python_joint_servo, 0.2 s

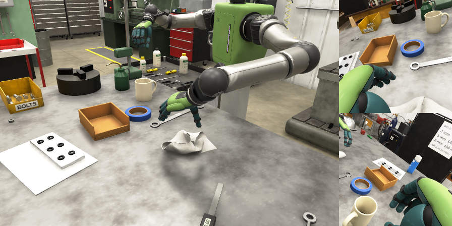R joints 71 63 -60 124 85 -49 20, 477 -119 1136, 8 37 -93, 70 64 32, 25, tips 15 27 124, 21 66 125, 4 67 126, -13 67 121, -28 70 110. L joints 71 74 -75 69 132 -77 -55, 507 465 1014, -19 -29 -94, -66 74 -9, 96, tips 15 10 123, 21 -104 125, 4 -104 125, -13 -104 122, -28 -103 103. Camera 799 1168 1398, -30 -85 -43, -94 33 1
right.servo_j([1.239, 1.103, -1.049, 2.171, 1.482, -0.852, 0.350])
right.gripper.move(0.025)
right.move_thumb(0.015, 0.027, 0.124)
right.move_index(0.021, 0.066, 0.125)
right.move_middle(0.004, 0.067, 0.126)
right.move_ring(-0.013, 0.067, 0.121)
right.move_little(-0.028, 0.070, 0.110)
left.servo_j([1.247, 1.292, -1.307, 1.205, 2.309, -1.337, -0.968])
left.gripper.move(0.096)
left.move_thumb(0.015, 0.010, 0.123)
left.move_index(0.021, -0.104, 0.125)
left.move_middle(0.004, -0.104, 0.125)
left.move_ring(-0.013, -0.104, 0.122)
left.move_little(-0.028, -0.103, 0.103)

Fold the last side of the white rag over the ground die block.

right.servo_j([1.238, 1.105, -1.049, 2.174, 1.481, -0.851, 0.351])
left.servo_j([1.237, 1.332, -1.308, 1.265, 2.298, -1.279, -0.930])
left.gripper.move(0.094)
left.move_thumb(0.015, 0.005, 0.124)
left.move_index(0.021, -0.100, 0.126)
left.move_middle(0.004, -0.102, 0.125)
left.move_ring(-0.013, -0.103, 0.122)
left.move_little(-0.028, -0.101, 0.104)
